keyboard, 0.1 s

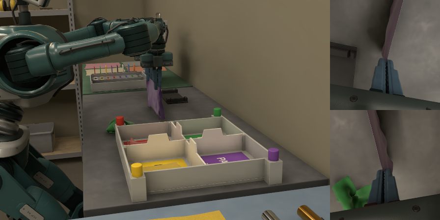R -37 276 1402, 0 100 2, 98 0 20, 2. L -74 277 1587, -1 100 0, -98 -1 -19, 2. Base. Camera 401, -1 25 97, 100 4 0

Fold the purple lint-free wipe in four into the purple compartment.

R> a6 f5 s1 x2 L> a6 f5 s2 x2
